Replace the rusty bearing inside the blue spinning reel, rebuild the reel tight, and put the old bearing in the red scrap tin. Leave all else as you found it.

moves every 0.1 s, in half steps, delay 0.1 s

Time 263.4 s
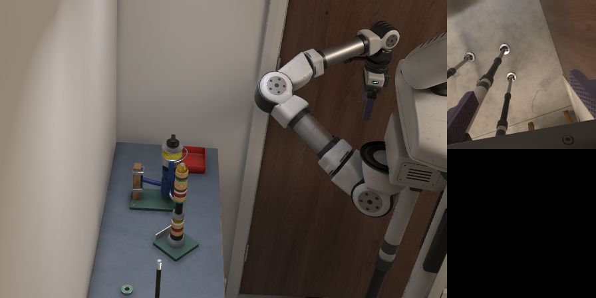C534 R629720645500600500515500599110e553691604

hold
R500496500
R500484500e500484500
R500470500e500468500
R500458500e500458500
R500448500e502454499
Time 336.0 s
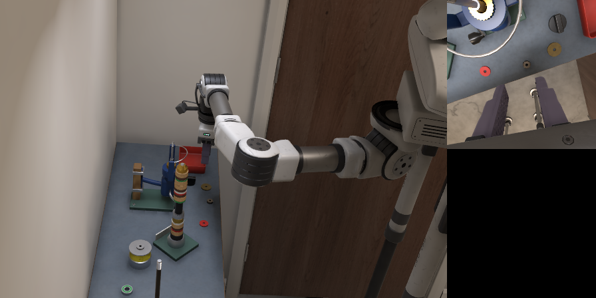C534 R513750612500600500514500599034e537691524

R420416490500550500500
R413430491500554500500
R425458492500546500500
R446490493500534500500
R471530494500520500500
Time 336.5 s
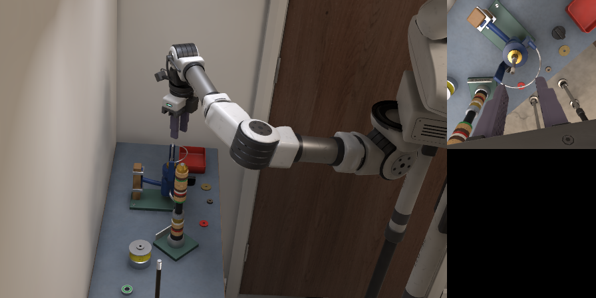C534 R493732610500600500554500584034e536683530

R490564498
R500586500
R501590502
R501570502
R500540500
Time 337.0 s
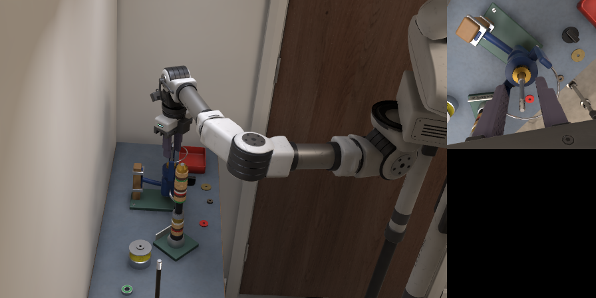C534 R491750610501600500558500581034e535692530

R502516499
hold
hold
hold
R498512501
R498524501
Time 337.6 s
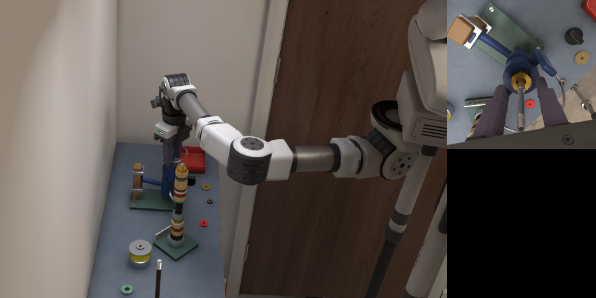C534 R491754610500600500558500581034e535694530

R500528500
R500522500
R502512499
R500504500
hold
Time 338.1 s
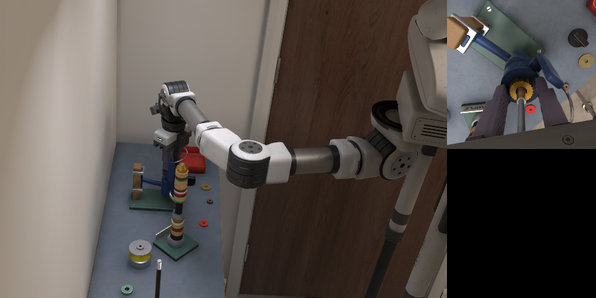C534 R491759610500600500558500581034e535697530

R500500500498500501466
hold
hold
hold
hold
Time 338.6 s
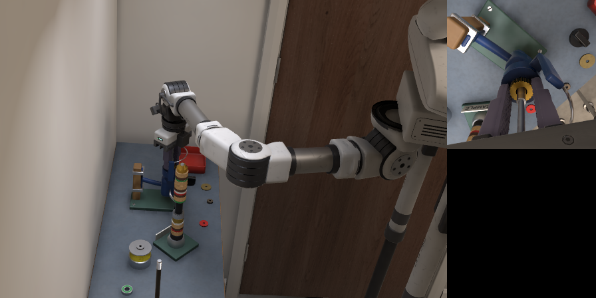C534 R491759610500600499558500581025e535697530

hold
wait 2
R500500500501458502500
R500500500501414502500
R500500500500394500500
R500500500500394500500e500502500
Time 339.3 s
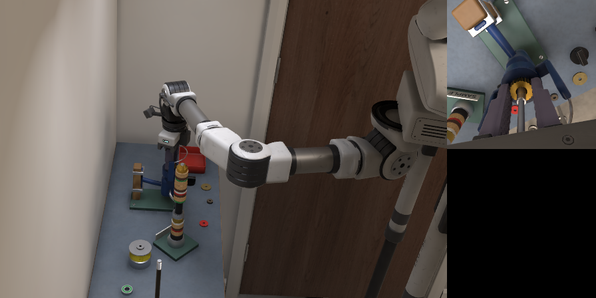C534 R491759610500600500522500598025e535697530

R500500500500394500500
R500500500500396500500
R500500500501396502500
R500500500501394502500
R500500500500394500500
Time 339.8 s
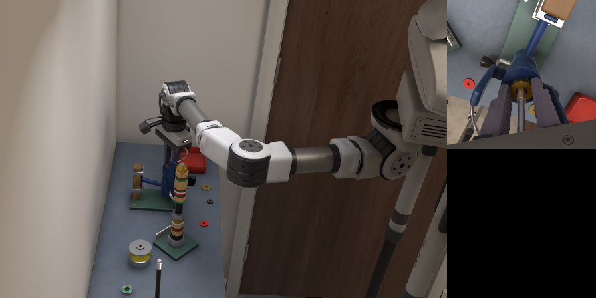C534 R491759610500600500432500573025e535696530

R501500502500396500500
R499500503499396503500e500504500
R498500501498396501500
R498500501501394502500
R498500501501394502500
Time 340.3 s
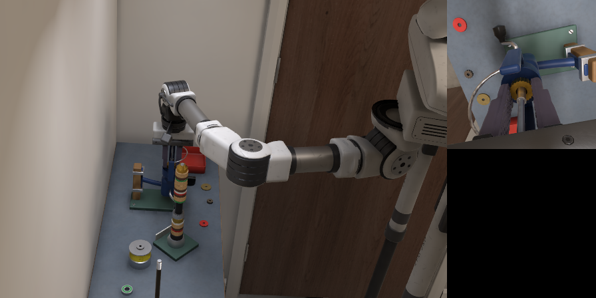C534 R491759610500600499401500485024e535696530

R498500501501396502500
R498500501501396502500
R498500501501394502500
R498500501498394501500
R498500501498396501500
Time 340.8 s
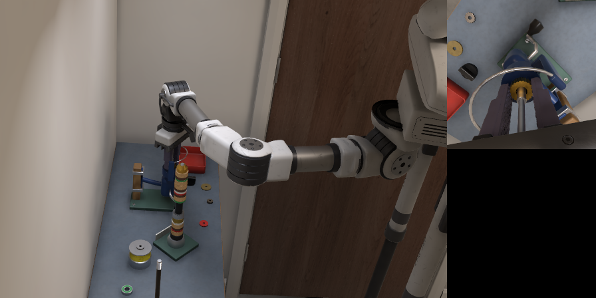C534 R491759610500600500457500410024e535695530

R498500501499396503500
R498500501499394503500
R498500501498394501500
R500500500500396500500
R500500500500396500500
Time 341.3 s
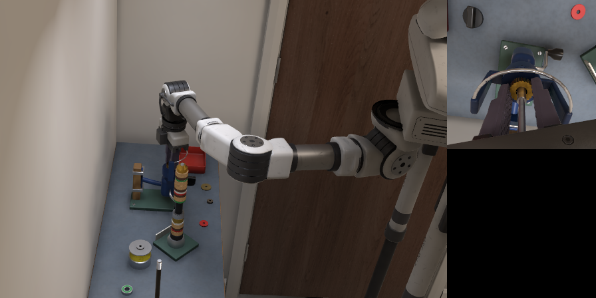C534 R491759610500600500551500414024e535693530

R500500500498396501500
R500500500498394501500
R500500500500394500500
R500500500500402500510
R500500500500438500500
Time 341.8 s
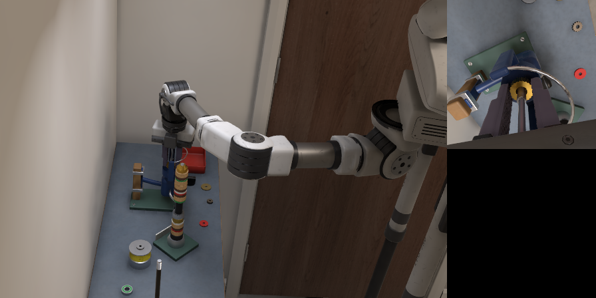C534 R491759610500600500600500493024e535691531

hold
hold
hold
hold
R500500500500544500500
R500500500500586500500e501510497
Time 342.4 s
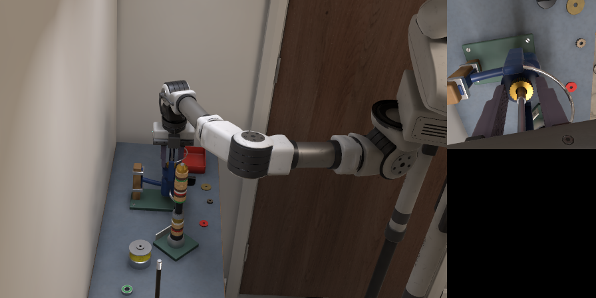C534 R491759610500600500600500507034e535691531

R500500500500604500500
R500500500500606500500
R500498500500606500500
R500500500500604500500
R500500500500604500500
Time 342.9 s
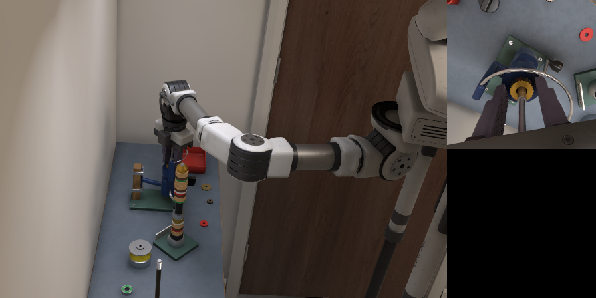C534 R491758610500600500563500422034e535693530

R500500500500606500500
R500500500499606498500
R500500500499606498500
R498500501502604499500
R500500500502604499500
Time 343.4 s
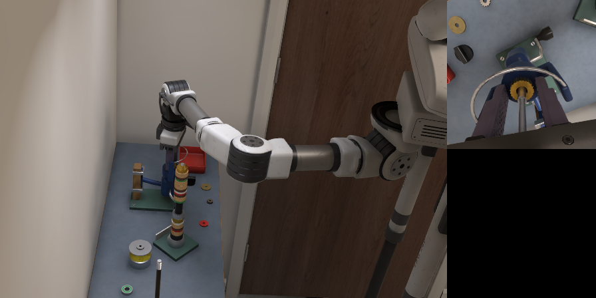C534 R491759610500600500471500404034e535694531

R500500500500606500500
R500500500500606500500
R500500500500606500500
R500500500500604500500
R500502500500604500500e498514501
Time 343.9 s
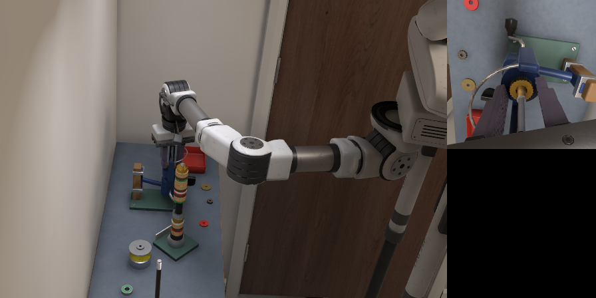C534 R491758610500600500404500470034e535695530

R500502500499606498500
R500500500499606498500
R500500500500606500500
R500500500502606499500
R500500500502604499500
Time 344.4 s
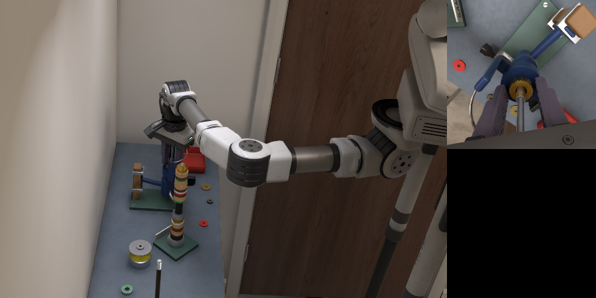C534 R491759610500600500422500563034e535696530

R500500500500604500500
R500500500500606500500
R500500500500606500500
R500500500500604500500e500506500
R500500500500604500500
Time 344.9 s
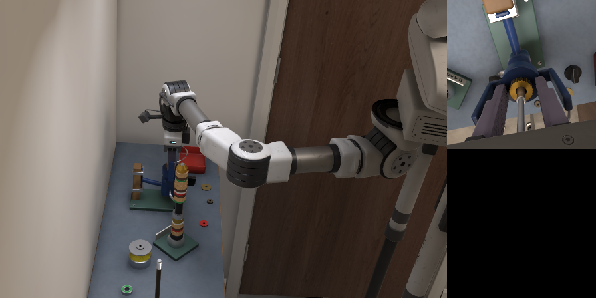C534 R491759610500600500508500600034e535696530

R500500500499600498466
R499498498500566500500
R500500500500528500500
hold
hold
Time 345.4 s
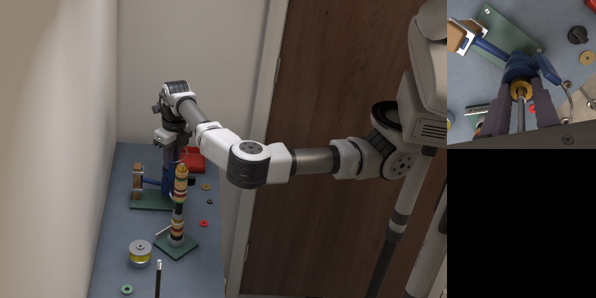C534 R491758610500600500563500578024e535697530

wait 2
R500500500500456500500
R500500500500414500500
R500500500500396500500
R500500500500394500500
R500500500498394501500e499502503
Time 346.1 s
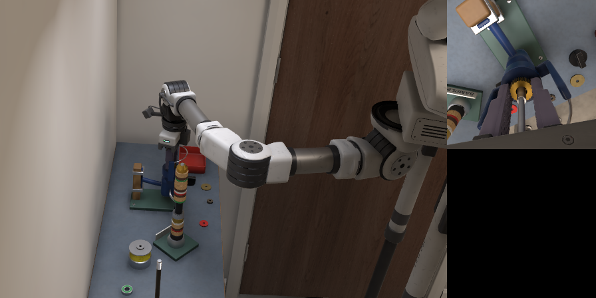C534 R491758610500600500517500599024e535696530

R500500500498394501500
R500500500500394500500
R500500500500394500500
R500500500500394500500
R498500501500394500500
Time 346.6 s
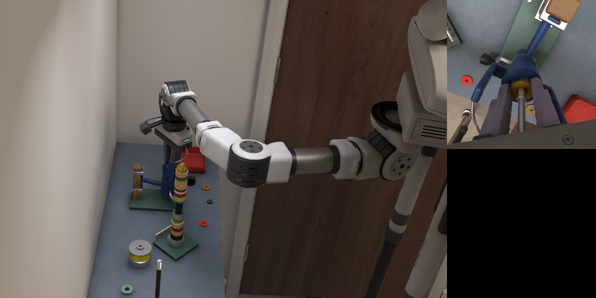C534 R491758610500600500428500569024e535696530

R498500501498394501500
R498500501498394501500
R498500501500394500500e500500500
R498500501501394502500
R498500501501394502500
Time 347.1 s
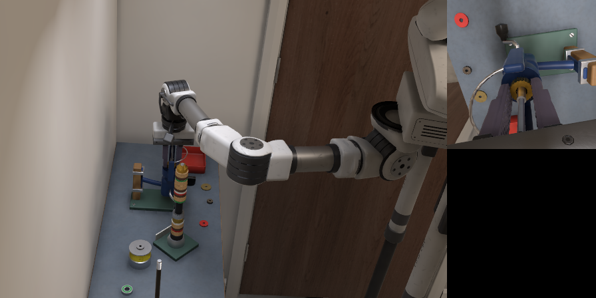C534 R491758610500600500402500478024e535695530

R498500501500394500500
R498500501498394501500
R498500501499394503500
R500500500499394503500e501500497
R500500500501394502500
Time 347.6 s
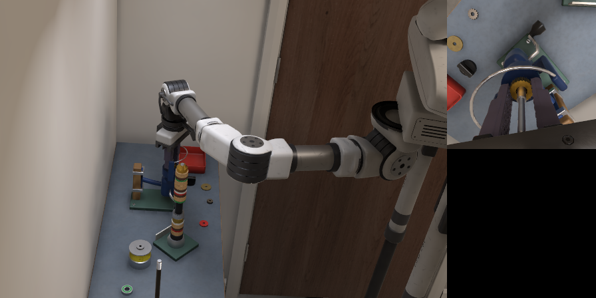C534 R491758610500600500464500407024e535694530

R500500500500394500500
R500500500498394501500
R500500500498394501500
R500500500500394500500
R500500500500394500500
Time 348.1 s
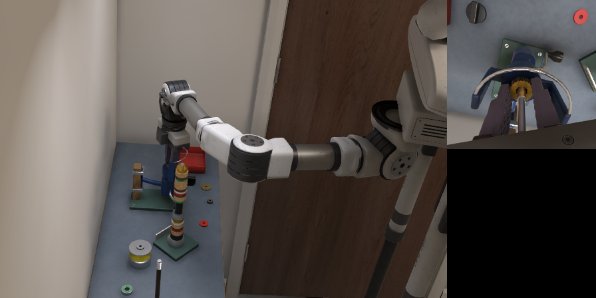C534 R491758610500600500558500418024e535693530

R500500500500394500500
R500500500500394500500
R500500500498402501510e499498503
R500500500498438501500
R500500500500476500500
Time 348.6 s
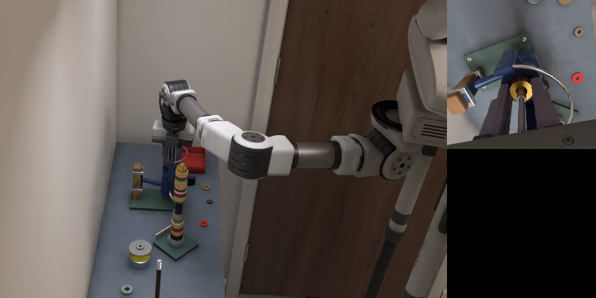C534 R491758610500600500600500500024e535691531

hold
hold
hold
R500500500500544500500
R500500500500588500500
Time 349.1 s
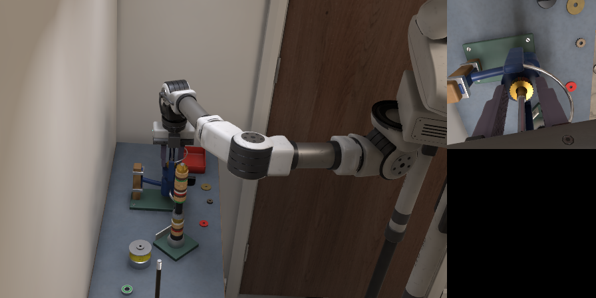C534 R491758610500600500600500508034e535691531

R500500500500604500500
R500500500500604500500
R500500500500606500500
R500500500499606498500
R500500500499606498500
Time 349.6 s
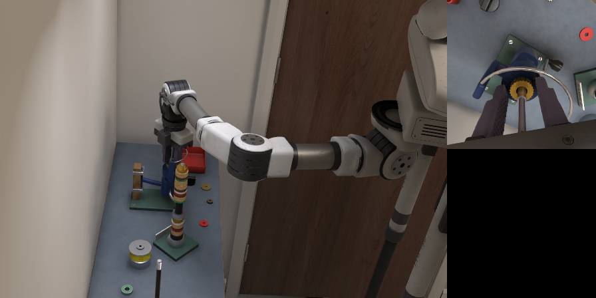C534 R491758610500600500563500422034e535692530

R500500500502604499500
R500500500502604499500
R500500500500606500500
R499500503500606500500e501512497
R500500500500606500500
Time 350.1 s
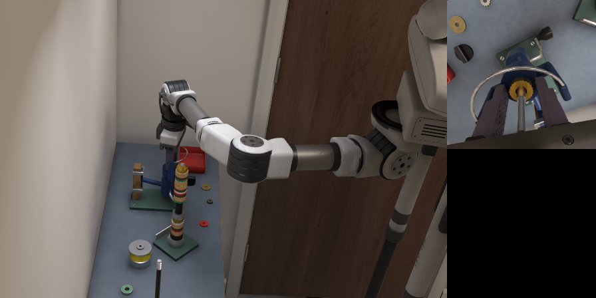C534 R491758610500600500471500404034e535693530

R499500498500606500500
R500500500500604500500
R500500500500604500500
R500500500499606498500
R500500500499606498500
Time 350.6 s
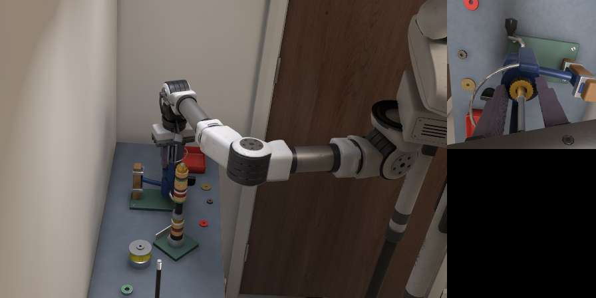C534 R491758610499600500405499470034e535695530

R500500500502606499500
R500500500502606499500
R500500500500604500500
R500500500500604500500
R500500500500606500500
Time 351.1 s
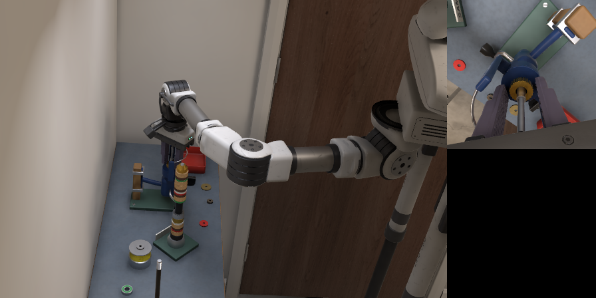C534 R491758610500600500422500562034e535696530

R500500500500606500500e500510500
R500500500500604500500
R500500500499604498500
R500498500499606498500
R500500500500606500500
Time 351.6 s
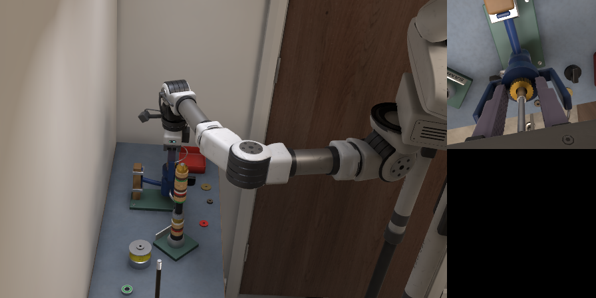C534 R491758610500600500508500600034e535697530

R500502500500598500466
R500502500500564500500
R500500500500528500500
R500500500500508500500
hold
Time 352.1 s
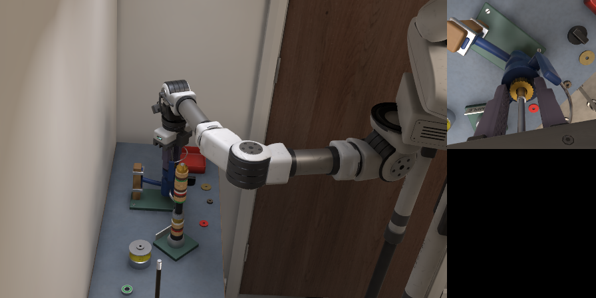C534 R491758610500600500563500578026e535697530

hold
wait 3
R500500500500456500500
R500500500500412500500
R500500500500396500500
R500500500500396500500
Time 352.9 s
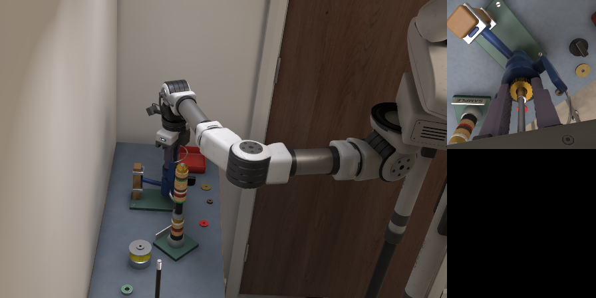C534 R491758610500600500536500593025e535697530

R500500500500394500500
R500500500498394501500
R500500500498394501500
R500500500500394500500
R500500500500394500500
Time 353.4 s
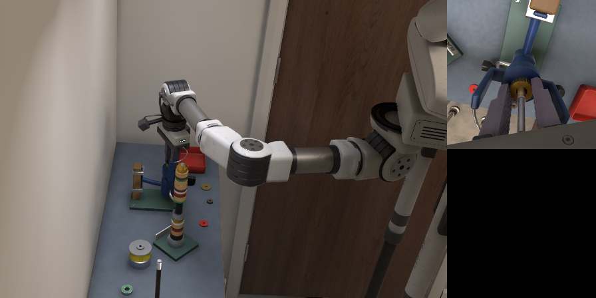C534 R491758610500600500443500582025e535695530

R500500500498394501500
R498500501500394500500
R499500503500394500500e499500503
R498500501500394500500
R498500501501394502500
